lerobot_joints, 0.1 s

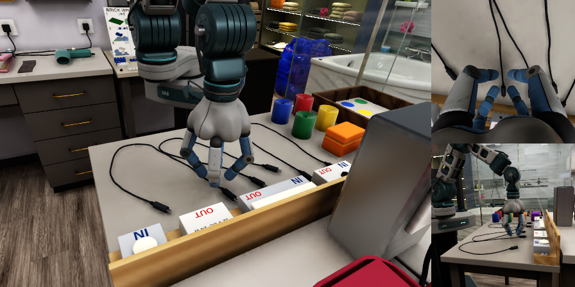R joints 4 -46 25 109 0 46 -57, 502 241 38, 0 0 -100, -17 99 0, 33, tips 0 -26 158, 26 0 158, 0 26 157, -26 0 157. Torso joints 576. Base. Camera 908 334 360, -83 -20 -53, -26 96 5
{"j1.pos": 3.8, "j2.pos": -46.2, "j3.pos": 24.8, "j4.pos": 108.8, "j5.pos": 0.0, "j6.pos": 46.5, "j7.pos": -57.4, "grip.pos": 20, "thumb_x.pos": 0.0, "thumb_y.pos": -25.9, "thumb_z.pos": 157.5, "index_x.pos": 26.0, "index_y.pos": 0.0, "index_z.pos": 157.7, "middle_x.pos": 0.0, "middle_y.pos": 25.9, "middle_z.pos": 157.2, "ring_x.pos": -25.8, "ring_y.pos": 0.0, "ring_z.pos": 157.3, "t1.pos": 576.4, "forward.pos": 0.0, "left.pos": 0.0, "turn_left.pos": 0.0}

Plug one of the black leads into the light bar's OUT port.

{"j1.pos": 3.1, "j2.pos": -45.5, "j3.pos": 26.1, "j4.pos": 107.1, "j5.pos": 0.0, "j6.pos": 47.0, "j7.pos": -57.4, "grip.pos": 20, "thumb_x.pos": 0.0, "thumb_y.pos": -25.5, "thumb_z.pos": 157.5, "index_x.pos": 26.2, "index_y.pos": 0.0, "index_z.pos": 157.7, "middle_x.pos": 0.0, "middle_y.pos": 26.0, "middle_z.pos": 157.1, "ring_x.pos": -25.9, "ring_y.pos": 0.0, "ring_z.pos": 157.2, "t1.pos": 576.4, "forward.pos": -0.2, "left.pos": 0.0, "turn_left.pos": 0.0}
